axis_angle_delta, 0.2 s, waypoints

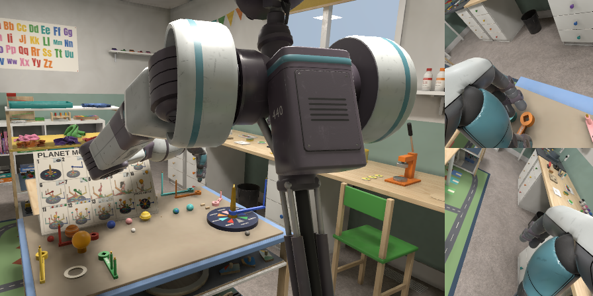R 884 -410 351, 1 0 -100, 100 0 1, 119, tips 21 -14 152, 30 130 154, 6 130 155. L 836 -13 115, -2 0 -100, -95 30 2, 39, tips 21 -28 153, 34 -87 155, 9 -88 154. Camera -546 316 536, 94 -29 -20, -29 -96 3

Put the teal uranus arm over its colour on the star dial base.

right position: 0.0 -0.1 0.0; rotation: 0.02 0.92 -0.39 0.3; thumb: 0.0 0.0 0.0; index: 0.0 0.0 0.0; middle: 0.0 0.0 0.0
left position: 5.7 1.4 -2.0; rotation: -0.05 -0.13 -0.99 5.1; gripper: 3.9; thumb: 0.0 0.0 0.0
